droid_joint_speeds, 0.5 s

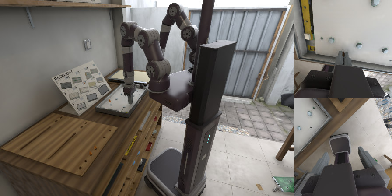R joints -17 29 -1 137 0 15 17, 335 -104 152, 0 0 -100, 0 -100 0, 94. L joints 0 28 40 111 -9 3 39, 337 192 45, -1 1 -100, 51 -86 -1, 7. Torso joints 764. Base. Camera -485 744 637, 66 -57 -50, -66 -75 -1

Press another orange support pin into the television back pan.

[0.00, 0.01, 0.00, -0.01, 0.00, 0.01, 0.00, 0.00, 0.00, -0.03, 0.24, -0.21, -0.15, 0.01, 0.15, 1.00, 0.000, 0.000, 0.000, 0.000]
